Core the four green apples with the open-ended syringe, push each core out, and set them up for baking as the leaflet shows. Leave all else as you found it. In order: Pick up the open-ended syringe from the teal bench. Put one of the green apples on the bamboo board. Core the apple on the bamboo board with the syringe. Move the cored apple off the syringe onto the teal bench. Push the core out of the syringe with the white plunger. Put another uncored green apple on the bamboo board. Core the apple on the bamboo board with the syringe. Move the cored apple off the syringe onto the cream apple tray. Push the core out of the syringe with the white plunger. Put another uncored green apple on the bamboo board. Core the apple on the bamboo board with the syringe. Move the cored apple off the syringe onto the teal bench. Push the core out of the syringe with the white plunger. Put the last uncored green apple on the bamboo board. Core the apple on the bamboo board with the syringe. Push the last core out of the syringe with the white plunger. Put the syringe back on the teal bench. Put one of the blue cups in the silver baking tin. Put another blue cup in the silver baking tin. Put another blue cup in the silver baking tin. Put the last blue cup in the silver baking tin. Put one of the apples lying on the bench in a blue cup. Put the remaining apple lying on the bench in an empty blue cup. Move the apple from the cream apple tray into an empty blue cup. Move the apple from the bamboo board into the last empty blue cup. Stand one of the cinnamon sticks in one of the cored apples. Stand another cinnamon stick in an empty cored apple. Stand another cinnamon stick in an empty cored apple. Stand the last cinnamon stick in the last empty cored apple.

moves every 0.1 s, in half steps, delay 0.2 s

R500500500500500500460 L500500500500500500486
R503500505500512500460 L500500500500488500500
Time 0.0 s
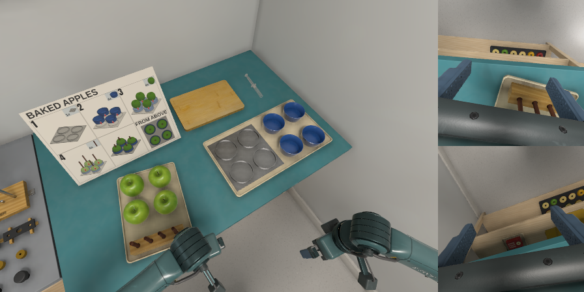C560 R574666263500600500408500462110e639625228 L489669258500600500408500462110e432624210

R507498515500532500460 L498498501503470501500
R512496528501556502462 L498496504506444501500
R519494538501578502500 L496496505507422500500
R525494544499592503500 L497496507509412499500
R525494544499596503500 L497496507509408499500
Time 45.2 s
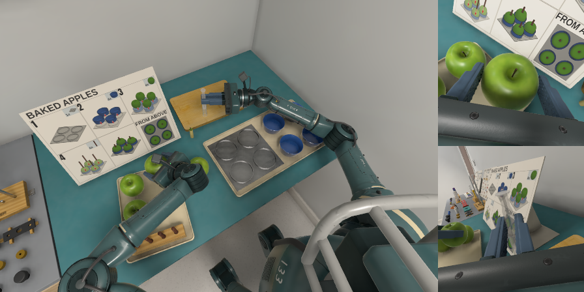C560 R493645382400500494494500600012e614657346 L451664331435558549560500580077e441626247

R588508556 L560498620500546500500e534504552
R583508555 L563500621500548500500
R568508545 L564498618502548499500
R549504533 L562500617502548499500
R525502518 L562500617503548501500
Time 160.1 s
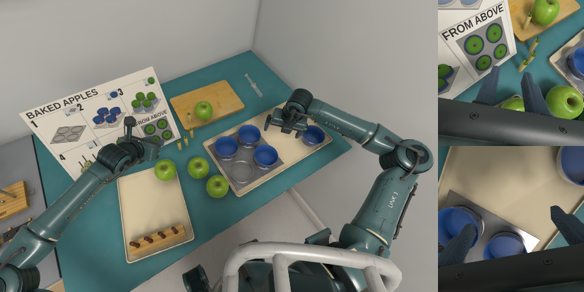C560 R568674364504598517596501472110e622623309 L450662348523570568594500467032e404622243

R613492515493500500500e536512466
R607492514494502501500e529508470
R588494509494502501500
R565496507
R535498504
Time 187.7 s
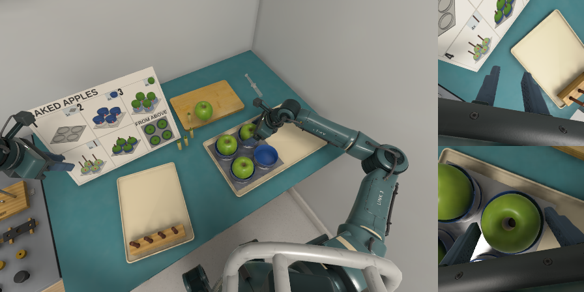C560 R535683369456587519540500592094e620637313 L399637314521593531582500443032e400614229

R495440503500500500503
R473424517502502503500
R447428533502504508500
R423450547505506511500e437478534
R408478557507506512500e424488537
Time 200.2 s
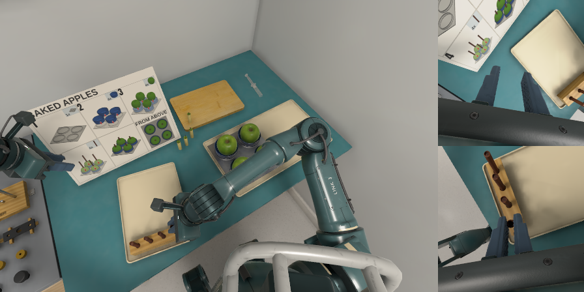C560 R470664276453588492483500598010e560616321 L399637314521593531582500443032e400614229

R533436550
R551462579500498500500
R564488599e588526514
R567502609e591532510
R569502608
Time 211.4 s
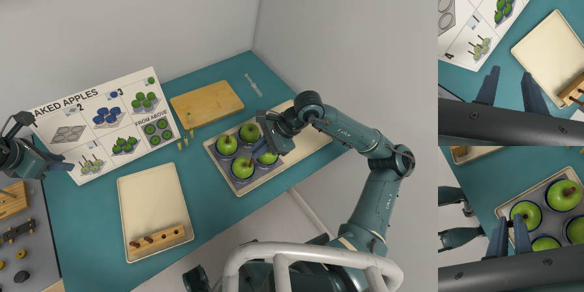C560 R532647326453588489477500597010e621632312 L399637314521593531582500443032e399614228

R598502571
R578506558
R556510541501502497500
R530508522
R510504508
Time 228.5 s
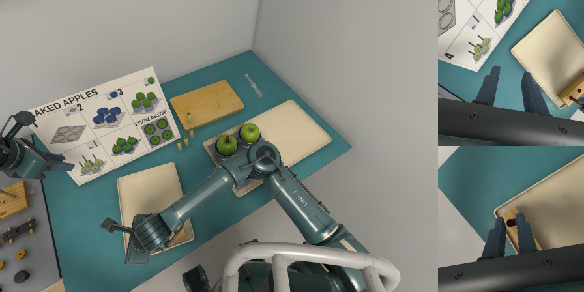C560 R442672266452588500500500600012e530626310 L399637314521593531582500443032e400615229

hold
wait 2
R500470500
R500438500
R501418502
R506416506499500498500
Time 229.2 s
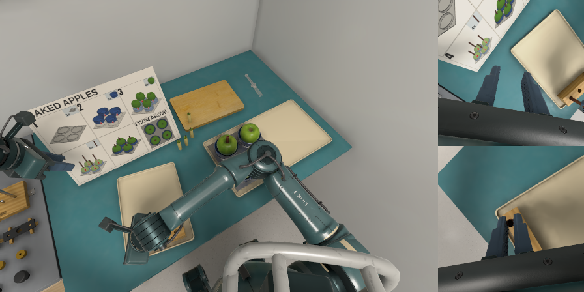C560 R442666266452588500500500600010e530623309 L399637314521593531582500443032e400615229

R521422522499498498500
R541434543
R563460564501496502500
R580486580500496500500
R587500587500496500500
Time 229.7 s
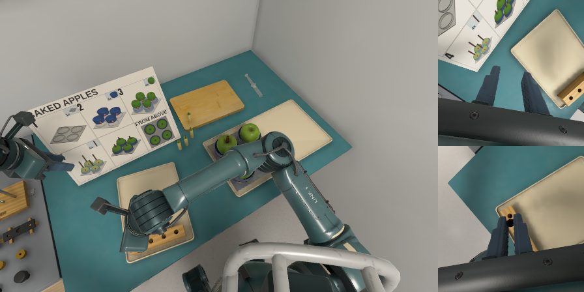C560 R448648272452588500499500600010e535616310 L399637314521593531582500443032e400615229

R588502589500494500500
R589504591501494497500
R591504590501496497500
R590504588502496499500
R590502588500494500500
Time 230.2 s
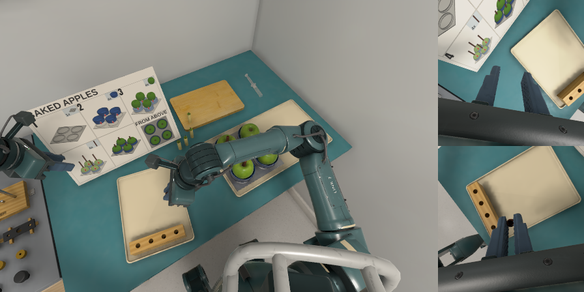C560 R473648298452588497494500600010e567624324 L399637314521593531582500443032e400615229

R590502588499494498500
R588502589501496497500e588520495
R588502589502496499500e583516489
R590502588502496499500
R591504587499496498500
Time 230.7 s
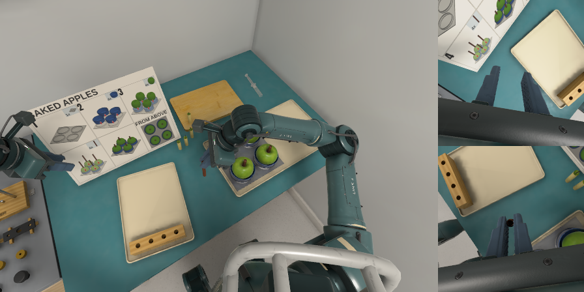C560 R494647319453588495489500599010e587630325 L399637314521593531582500443032e400615229

R590502588499494498500
R590502588502494499500
R589502586502496499500
R589502586502496499500
R589504586501494497500
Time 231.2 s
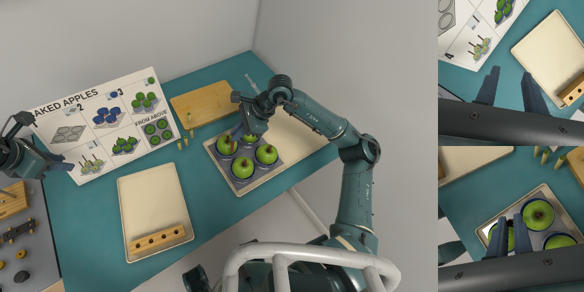C560 R517648343453588492484500599010e604634321 L399637314521593531582500443032e400615229

R587504585
R583504581500496500500
R568506564500496500500
R546508544
R522506524
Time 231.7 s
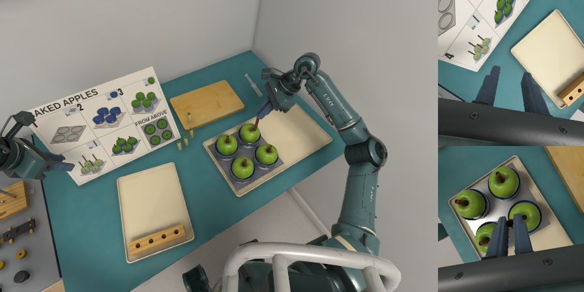C560 R540648366453588490480501598010e608635319 L399637314521593531582500443032e400615229

R508502509502500499500
hold
hold
R474506495
R453512492
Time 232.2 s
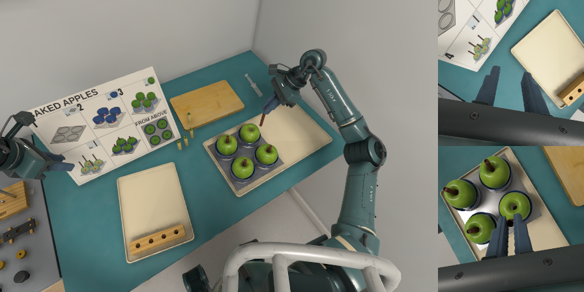C560 R544649370454588490479500598010e607635320 L399637314521593531582500443032e400615229

R453518492
R468522494
R483528496
R493532500
R500534500
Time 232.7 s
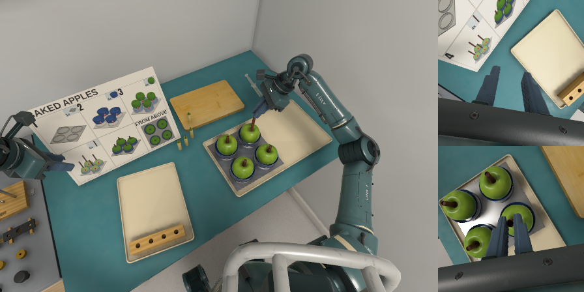C560 R535653368454588490479500598010e604636321 L399637314521593531582500443032e400615229

R502538499e513512494
R502544499e512512497
R500546500
R500550500
R501546502502500499500
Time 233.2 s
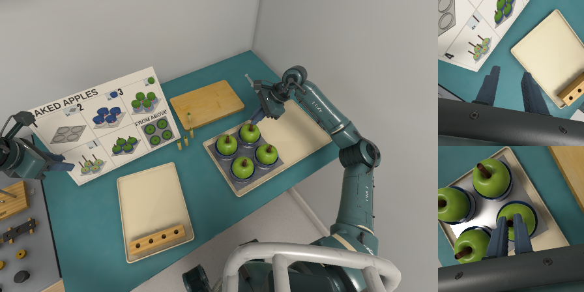C560 R535663368454588490479500598010e607640320 L399637314521593531582500443032e400615229

R500528500
hold
hold
hold
R500502500500500500500
hold
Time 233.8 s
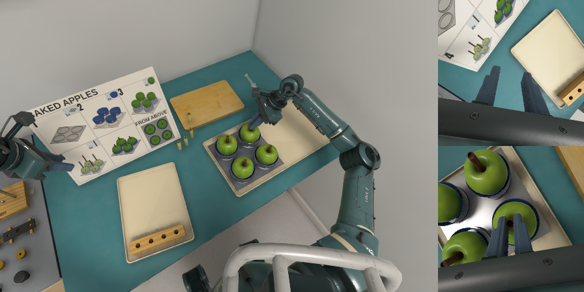C560 R535670368453588491479499598010e609643319 L399637314521593531582500443032e400615229

hold
hold
R500500500
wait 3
R500500500500500500518
hold
hold
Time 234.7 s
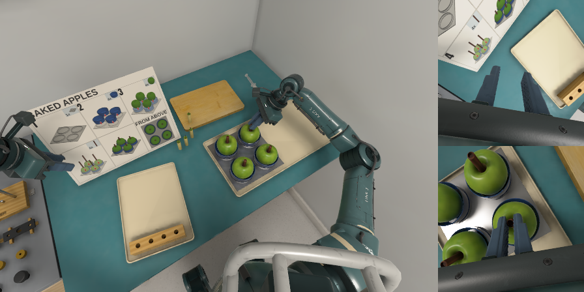C560 R535670368453588491479499598010e609643319 L399637314521593531582500443032e400615229

hold
hold
hold
R500480500497500499500
R503456501496500498540
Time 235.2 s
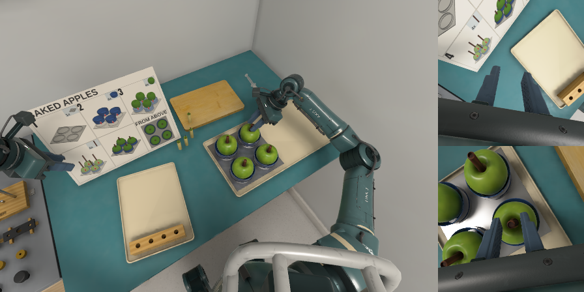C560 R535670368453588491479499598028e609643319 L399637314521593531582500443032e400615229

R511430503497500499540
R526416505500500500540
R546416509500500500537
R558428511
R554448511
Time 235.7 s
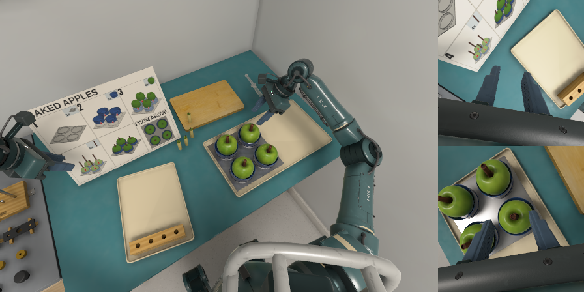C560 R540652369454588490479501598060e607636320 L399637314521593531582500443032e400615229

R542466507
R524482504
hold
hold
hold
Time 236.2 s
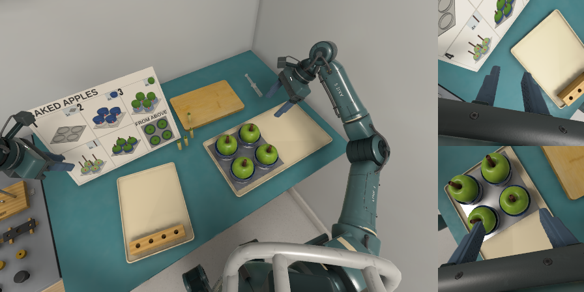C560 R550643371454588490479501598079e607632319 L399637314521593531582500443032e400615229

hold
hold
hold
hold
hold
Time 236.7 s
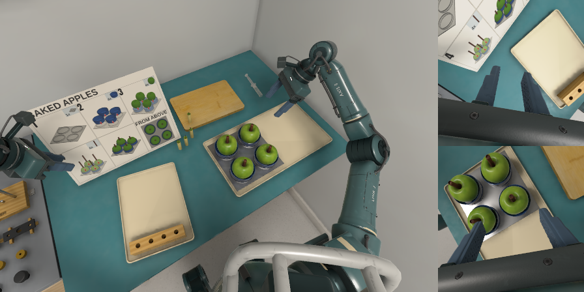C560 R549643371454588490479501598079e607632319 L399637314521593531582500443032e400615229

hold
hold
hold
hold
hold
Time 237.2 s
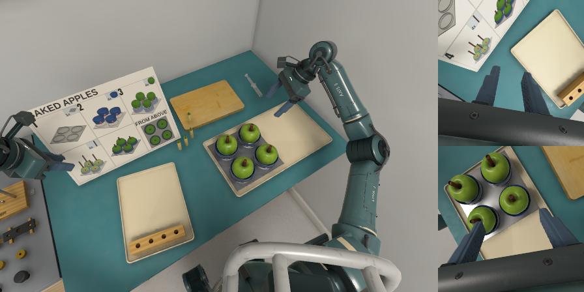C560 R549644371454588490479501598079e607632319 L399637314521593531582500443032e400615229

done
